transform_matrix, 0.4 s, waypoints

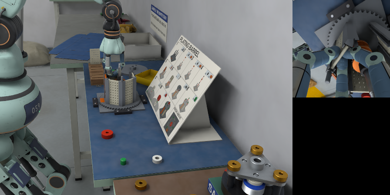R 347 93 109, -2 5 -100, 74 -67 -5, 1, tips 0 -10 146, 6 5 145, -6 5 145. Base. Camera 585 -1061 556, -8 90 -43, 99 10 3
matrix: 0.673 0.739 -0.022 0.347 0.739 -0.672 0.046 0.093 0.019 -0.048 -0.999 0.109; gripper: 0.001; thumb: 0.000 -0.010 0.146; index: 0.006 0.005 0.145; middle: -0.006 0.005 0.145
base: 0.000 0.000 0.000

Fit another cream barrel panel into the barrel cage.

matrix: 0.673 0.739 -0.022 0.347 0.739 -0.672 0.046 0.093 0.020 -0.047 -0.999 0.113; gripper: 0.012; thumb: 0.000 -0.017 0.147; index: 0.012 0.009 0.146; middle: -0.013 0.009 0.146
